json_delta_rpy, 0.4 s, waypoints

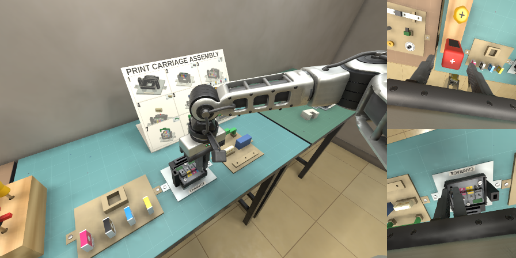R 391 -136 68, 0 -1 -100, -26 96 -1, 8. L 355 315 248, 0 0 -100, 26 -97 0, 64. Base. Camera 121 -26 453, 73 -23 -65, -30 -95 0

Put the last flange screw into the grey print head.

{"right": {"position": {"x": -0.1, "y": -0.4, "z": -9.4}, "rotation": {"roll": 0.0, "pitch": 0.0, "yaw": 0.1}}, "left": {"position": {"x": -0.1, "y": 0.2, "z": -0.1}}}
